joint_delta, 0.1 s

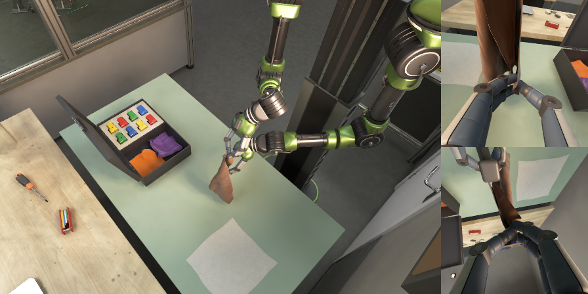R joints -40 2 123 -50 -107 -60, 503 -26 1197, 65 18 -74, -8 98 17, 0, tips 0 -6 146, 12 4 147, -12 5 148. L joints -41 -12 97 19 -19 94, 491 -56 1022, 84 -5 -54, -3 -100 4, 0, tips 0 8 147, 12 -3 148, -12 -4 148. Torso joints 841. Base. Camera 927 346 2084, -39 -39 -83, -74 67 3

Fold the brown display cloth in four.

R523477518567518619500t500509496i500493497m500492496 L518497507575484418500t500490496i500508497m500508497 B500500500
